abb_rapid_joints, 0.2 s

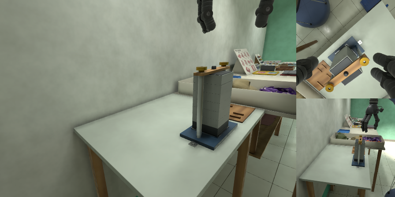R joints 137 35 -117 126 -70 31 160, 591 -139 348, 0 0 -100, 95 30 0, 100, tips 0 -62 176, 15 60 178, -15 60 178. Torso joints 658. Camera 657 305 286, 34 -90 -29, -94 -33 -6
MoveAbsJ [136.5,34.6,-116.5,125.6,-69.8,31.5,160.0], vmax, fine, tool0;
g_MoveTo 99.9;
Set_thumb [0.0,-62.1,176.4];
Set_index [15.2,60.3,178.3];
Set_middle [-15.2,60.2,178.4];
Set_torso [658.5];

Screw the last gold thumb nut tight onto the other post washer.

Stop;
